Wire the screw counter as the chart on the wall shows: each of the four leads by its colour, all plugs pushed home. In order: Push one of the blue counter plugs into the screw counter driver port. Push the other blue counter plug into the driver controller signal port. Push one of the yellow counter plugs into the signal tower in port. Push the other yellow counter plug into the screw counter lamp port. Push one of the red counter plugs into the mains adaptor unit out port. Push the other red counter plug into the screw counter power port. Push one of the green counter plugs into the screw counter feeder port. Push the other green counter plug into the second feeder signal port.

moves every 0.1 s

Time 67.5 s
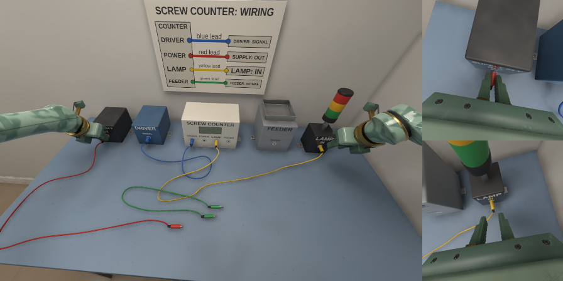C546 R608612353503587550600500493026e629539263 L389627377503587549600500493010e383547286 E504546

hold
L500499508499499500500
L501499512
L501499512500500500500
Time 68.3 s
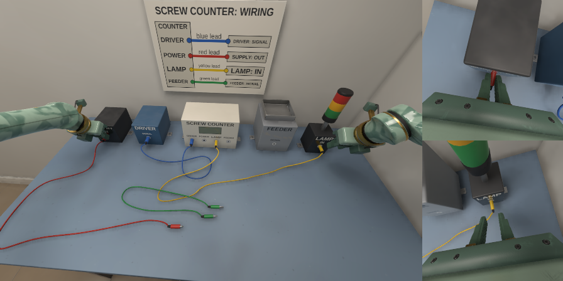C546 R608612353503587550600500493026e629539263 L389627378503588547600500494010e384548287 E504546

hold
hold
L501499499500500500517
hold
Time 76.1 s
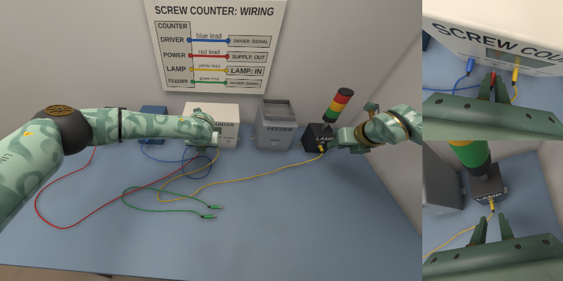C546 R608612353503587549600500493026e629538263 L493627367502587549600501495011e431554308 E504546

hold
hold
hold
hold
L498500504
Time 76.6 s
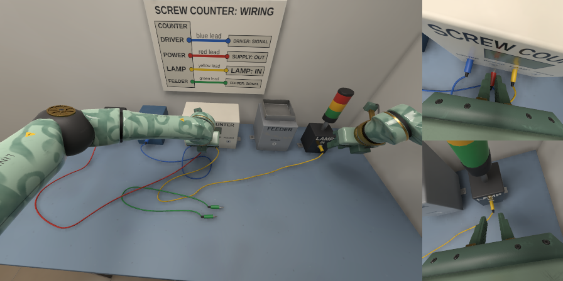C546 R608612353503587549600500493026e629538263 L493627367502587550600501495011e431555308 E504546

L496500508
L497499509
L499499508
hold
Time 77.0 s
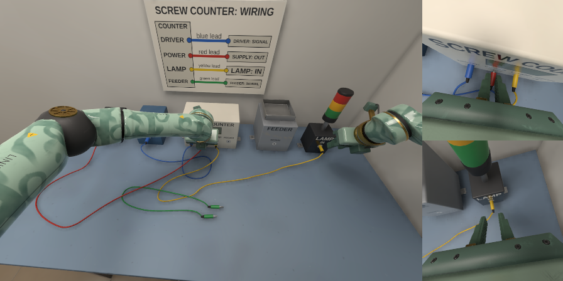C546 R608612353503587550600500493026e629538263 L492628370502587549600501494011e432555309 E504546

hold
hold
L500499508499500500500
L500499512497501500500e509497501
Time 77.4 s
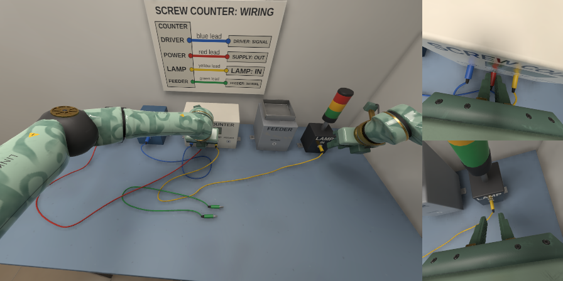C546 R608612353503587550600500493026e629539263 L492627371502588547600500494011e433555309 E504546

L500500512498501500500
L500500507
L500500503
L499500499
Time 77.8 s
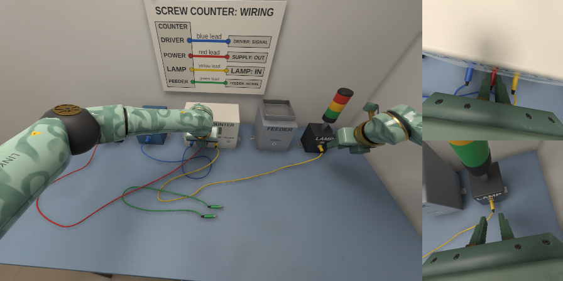C546 R608612353503587549600500493026e629539263 L492628371502589545600500494011e434554309 E504546

L499500498
hold
hold
hold
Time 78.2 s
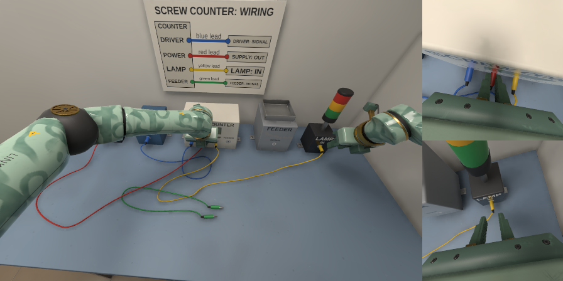C546 R608612353503587549600500493026e629538263 L492628371503589546600500494011e433554309 E504546

L500500499500500500516
hold
hold
hold
R498499499 L500498498
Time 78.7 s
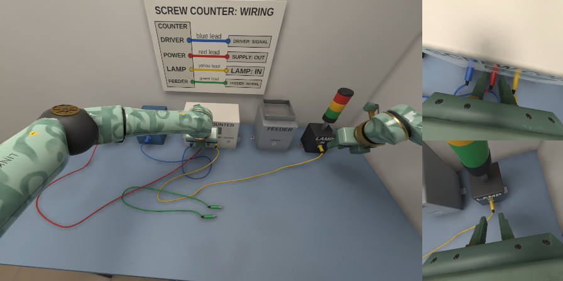C546 R608612353503587549600500493026e629538263 L492628371503589546600500494027e433555309 E504546

R488499495500505500500 L499490493
R475500489500510500500 L498480487
R460501482500516499500 L495470480499499500500
R449502477500521499500 L490465474499498500500
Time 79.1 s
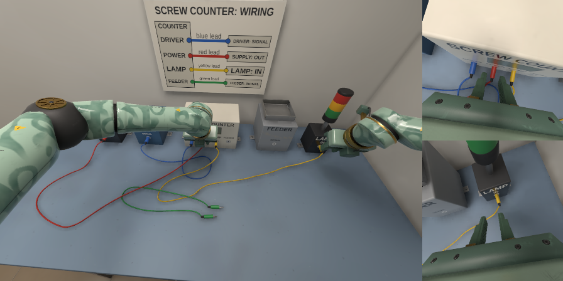C546 R599613349510587548598500480026e628538265 L491621366503589546600500494027e428550309 E504546

R443502475500525500500 L478466472499496500500
R441502475500526500500 L466471472499493500500e464474493
R440502474500525500500 L455478473499490500500e459476489
R440502474500525499500 L449482474499489500500
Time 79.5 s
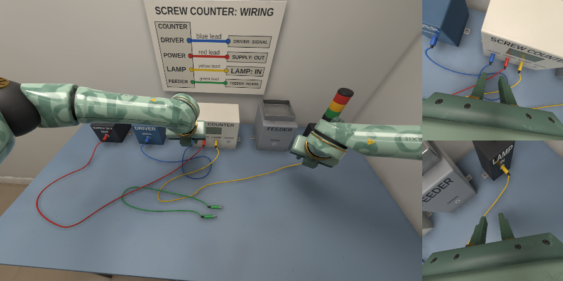C546 R575614339526587543585500447026e616538280 L479608355499589546600500503027e414540306 E504546

R440503473500525499500 L446484474498489500500
R439502474500525500500e438497542 L445484475498488500500
R441503473499525500500e434498536 L445488474498488501500
R442503474499525500500e433498529 L445490474498488501500
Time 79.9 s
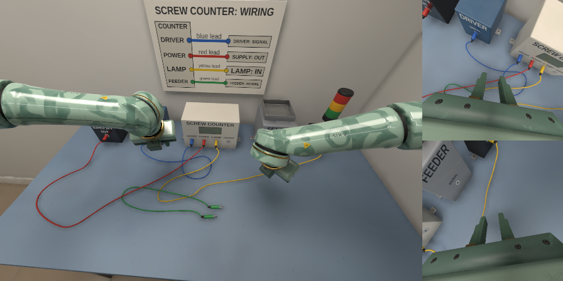C546 R550615328540586531561500421026e592538297 L457602344492589544598500518027e395534297 E504546

R443504474500524500500e435505521 L445494474498488500500
R444505476500524500500 L445497474498488500500
R445507476500523500500 L448503475498489500500
R446509476500522500500 L453507477499490500500
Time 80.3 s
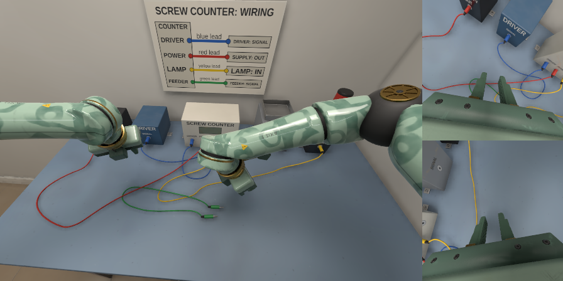C546 R526617318548586515530500405026e566542303 L435601334486590541594499534027e379534282 E504546

R450511478500521500500 L465509483499492501500
R454512480500519501500 L477508489499494501500
R465511485500514501500 L489505495
R476509489500510501500
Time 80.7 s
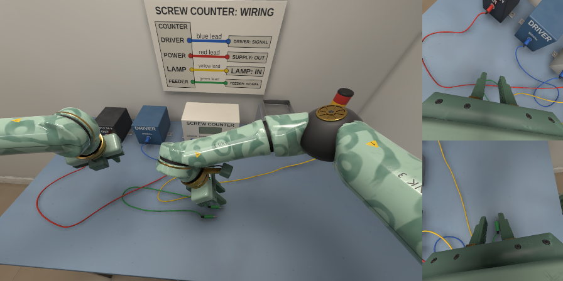C546 R507622310551586502503500400026e547550302 L424604329482591539591500542027e373536273 E504546

R488506494
R496502498 L500499499
hold
R500499500500500500500
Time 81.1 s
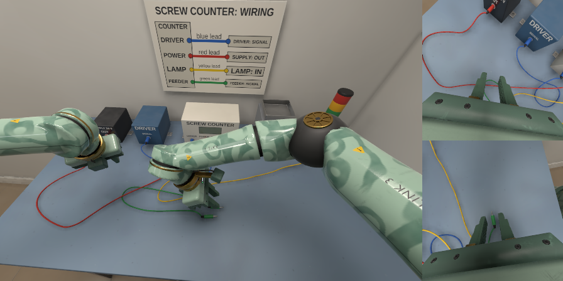C546 R504624308550587499499500400026e544552301 L424604329482591538591500542027e373536273 E504546

R500500500
Re502504500
hold
hold
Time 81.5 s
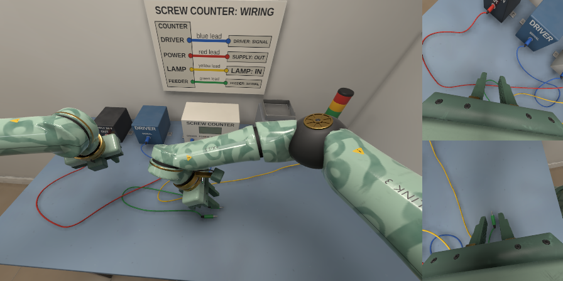C546 R504624308550587499499500400026e544553301 L424604329482591538591501542027e373536273 E504546

hold
hold
R500511501
R499522502501501500500
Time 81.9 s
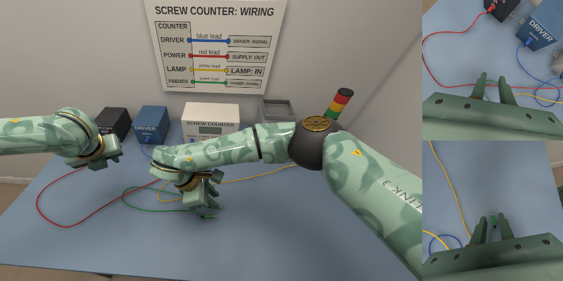C546 R504627309550586499499500400026e544553300 L424604329482591538591500542027e373536273 E504546

R499527502
R499525502
R499520501
R499515500
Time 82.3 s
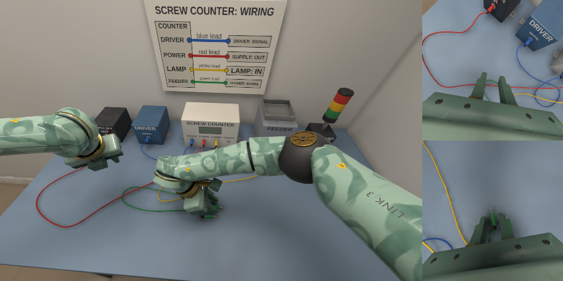C546 R504636310550586499498500400026e541560298 L424604329482591538591501542027e373536273 E504546

R500508500
hold
hold
R500499499500500500474
hold
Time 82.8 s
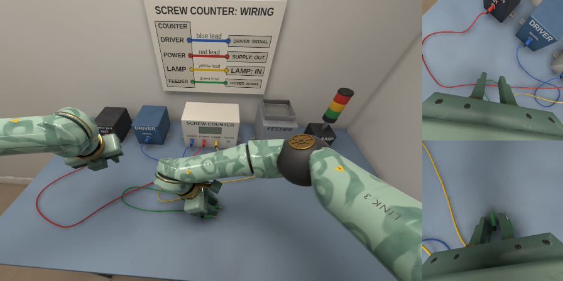C546 R504638310550586499498501400026e541562298 L424604329482591538591500542027e373536273 E504546

hold
hold
hold
hold
R500488500
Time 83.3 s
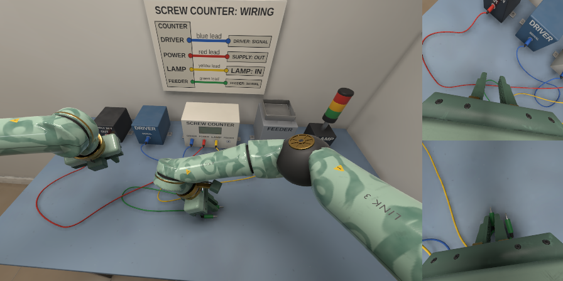C546 R504637310550586499498500400010e541561298 L424604329482591538591500542027e373536273 E504546

R500474501
R500462506500495500500
R500457513499489500500e505468507
R499466525499479500500e502471505
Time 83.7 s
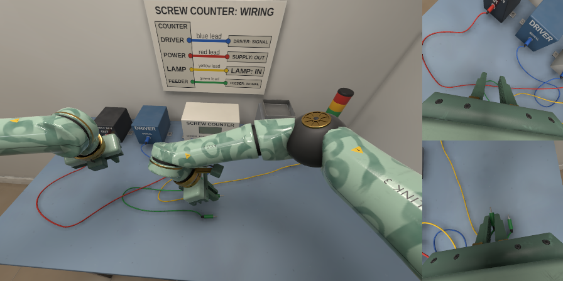C546 R503622314549587505509500400010e543551301 L424604329482591538591500542027e373536273 E504546

R499479534500472499500e501477503
R498489538501468499500e502484502
R497492539501467500500
R498494539500467500500
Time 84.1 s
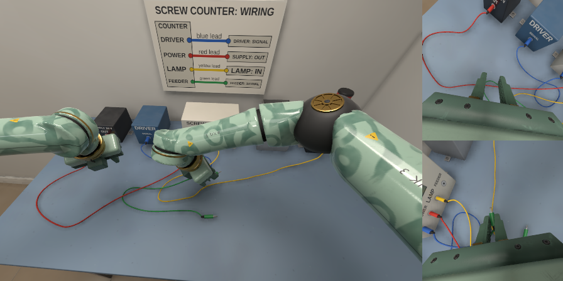C546 R502617329543586526552500415010e544544302 L424604329482591538591500542027e373536273 E504546

R498496538500467500500
R497498538500468501500
R497501537501468501500
R498504537501469501500
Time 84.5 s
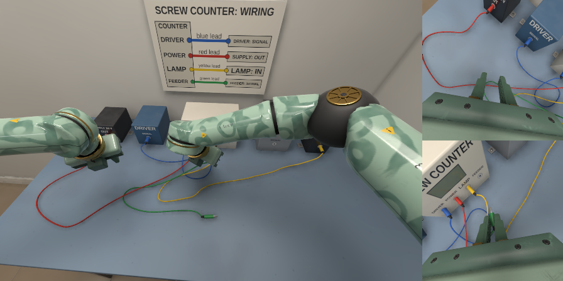C546 R501617345527586543585500447010e549541303 L424604329482591538591500542027e373536273 E504546

R498506535500470501500
R497508534500471501500
R497510531501473501500e516515500
R498510524501478501500
